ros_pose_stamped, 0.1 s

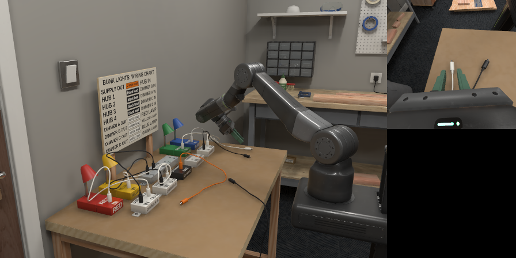R 489 -413 53, -68 -15 -72, -21 98 0, 26. Base. Camera 81 1183 567, 37 -89 -27, -92 -38 -1
pose: {position: {x: 0.4886, y: -0.4134, z: 0.0527}, orientation: {x: 0.097, y: -0.922, z: 0.041, w: 0.373}}
gripper: {position: 0.0265}
base: {forward: 0.0000, left: 0.0000, turn_left: 0.000}

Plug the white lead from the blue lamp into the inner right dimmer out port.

pose: {position: {x: 0.4719, y: -0.4171, z: 0.0388}, orientation: {x: 0.097, y: -0.922, z: 0.041, w: 0.373}}
base: {forward: 0.0001, left: -0.0002, turn_left: 0.000}
